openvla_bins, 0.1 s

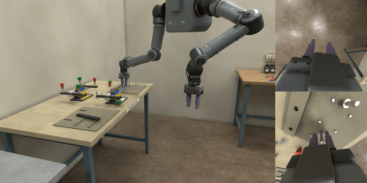R -128 -60 1993, 3 96 27, 91 -14 39, 28. L 312 79 1157, 2 96 28, -77 -16 62, 41. Base. Camera 544, -3 -96 -28

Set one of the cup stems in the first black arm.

128 128 128 128 128 128 0 128 128 128 128 128 128 112 128 128 128
